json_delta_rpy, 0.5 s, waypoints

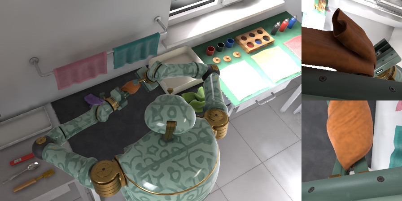R 463 -98 298, 44 25 -86, 84 23 50, 9. L 453 -70 309, 26 -96 5, 5 7 100, 4. Base. Camera -289 329 1451, 46 -32 -83, -49 -87 6

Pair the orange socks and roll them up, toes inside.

{"right": {"position": {"x": 1.3, "y": 0.6, "z": 1.5}, "rotation": {"roll": 0.1, "pitch": 0.0, "yaw": -0.1}, "grip": 0.04}, "left": {"position": {"x": 0.1, "y": -0.5, "z": 0.1}, "rotation": {"roll": 0.1, "pitch": -0.3, "yaw": 0.2}, "grip": 0.12}, "base": {"forward": 0.0, "left": 0.1, "turn_left": 0.0}}
